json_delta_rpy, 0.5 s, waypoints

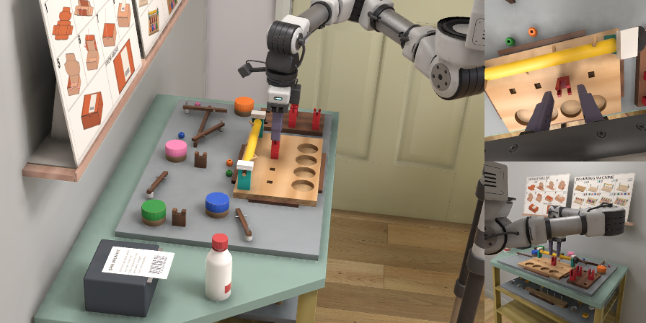R 612 125 99, 1 0 -100, 18 -98 0, 38. Base. Camera 226 1707 953, 24 -83 -50, -95 -31 4

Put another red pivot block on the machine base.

{"arm": {"position": {"x": 14.0, "y": -180.6, "z": 20.7}, "rotation": {"roll": 0.0, "pitch": 0.5, "yaw": 0.0}}}
